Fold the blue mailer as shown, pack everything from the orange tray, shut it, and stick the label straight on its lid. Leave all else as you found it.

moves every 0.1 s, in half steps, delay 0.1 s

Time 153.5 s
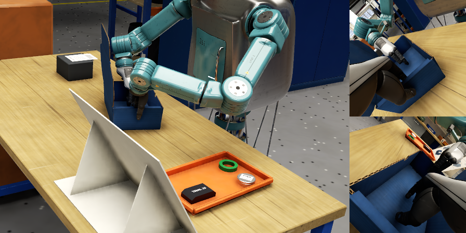C523 R478687697501600501535501406025t515520624i515575625m506544574e475652787 L486677656499600506523507403000t515463622i516446624m507454562e558640619

hold
hold
L498504499500500500500t504479491i504520490
Ri498514500 L497508500496500499500t504481493i504517492
Ri498514501 L499512502490498496500t503483494i503516492
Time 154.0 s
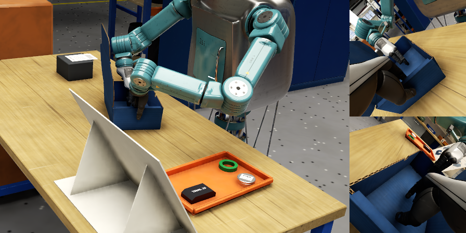C523 R478687697501600501535501406025t515520624i515575625m506544574e475652787 L486677656498600506523506403000t515464622i516445624m507454562e558640619

Ri498513501 L499518502487498497500t503485495i503515493
L499524502486500495500t503486495i503514493m500500501
L499528502484500494500i503514494
Ri499513500 L499530502487500494500t501486496i502514494
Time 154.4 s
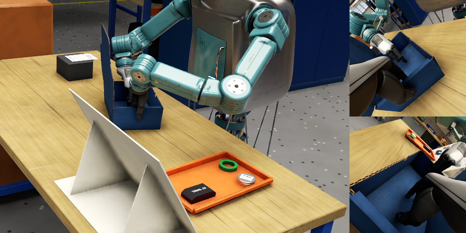C523 R478686697500600501535501406025t515519624i515575626m506544574e475652787 L486678656500600496524496403000t516463622i517445624m507455561e557639619

L500530500490500494500t501487496i501513494
hold
Lt501487496
Ri499512500 Li502512495
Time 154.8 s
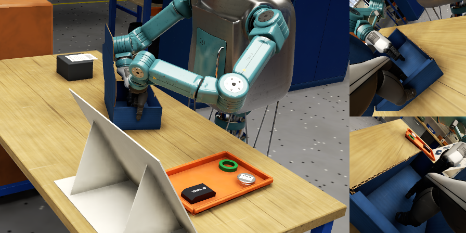C523 R478687697500600501535501406025t515519624i515575625m506544574e475652787 L486678656502599490524490403000t516464622i517445623m507455561e555638619

Ri499512501
hold
Ri499511501 L500530497t501491498i501508498
L501532496497500497500t501494499i501505499
L501536496495500496500t500496499i500502499
L501536496495500496500t500497500i500501500
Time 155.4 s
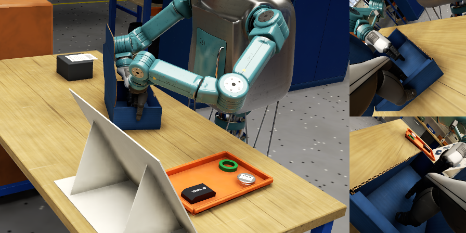C523 R478686697500600501535501406025t515519624i515575626m506544574e475652787 L486679656502599490524489403000t515466623i517446624m507454560e555638619

L501534493495500496500t500498500i499499501m500501504
Li499498501m500501506
Ri500510500 L502530491t500498499m500501507
L502530491501500496500i500498500m500501508
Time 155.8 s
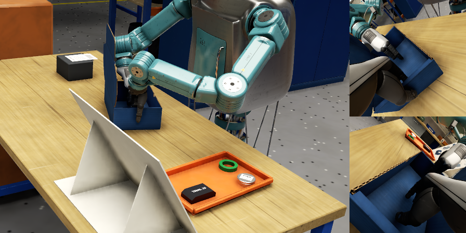C523 R478686697500600501535500406025t515519624i515575626m506544574e475652787 L486680656502599486523486404003t515468624i516445624m507455558e554638620

Lt500498500m499501509
Ri499509501 Lt500498500i500498500m499501510
Rt500501500i500505501 Lt500498500
Rt500507499i500496500m500500499 Lm500500511
Rt501512498i501489499m500500497 L502524491504498495500t501500500i499497501
Rt500498500i500500501m499500500 L502520491507498495500t500505500i499491501m500502510
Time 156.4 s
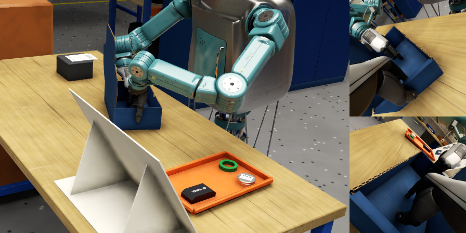C523 R478687697500600501535500406023t515521624i515575625m506544574e475652787 L486680657502599486523486404005t515469624i516442624m506456559e554638620

Rm500500501 L502510494510500498500t500510500i499486501m500500510
Rm500500502 L502500494513500501500t500510500i500487500m499501513
L501496496516500500500t500507500i500492500m499500513
Ri500502501 Lm500500509
